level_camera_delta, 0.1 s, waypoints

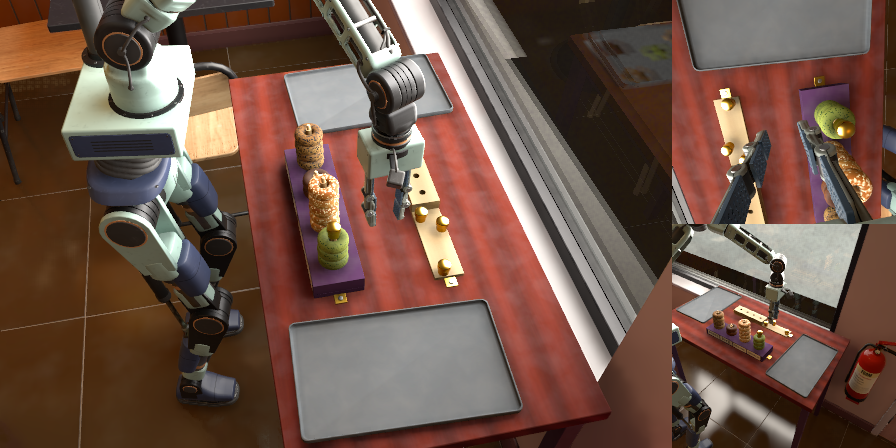R 78 929 813, -1 100 1, -95 -1 -30, 40. Base. Camera 1113, -1 76 64, 100 1 0

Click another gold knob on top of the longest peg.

R559542499500500499500 B500500500
